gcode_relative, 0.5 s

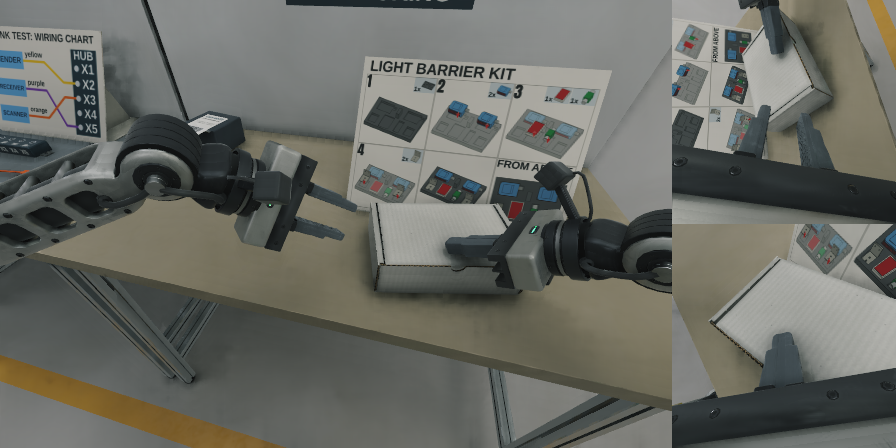R 444 -112 84, 46 68 -57, 83 -56 0, 0. L 404 59 145, 38 -73 -57, -55 31 -77, 31. Base. Head 10 42. Camera 122 14 393, 73 13 -67, 17 -98 0

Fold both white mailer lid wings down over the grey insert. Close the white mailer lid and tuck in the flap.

T1 G91 G1 X-0.5 Y-0.2 Z-1.2
T2 G91 G1 X1.3 Y-0.2 Z0.1
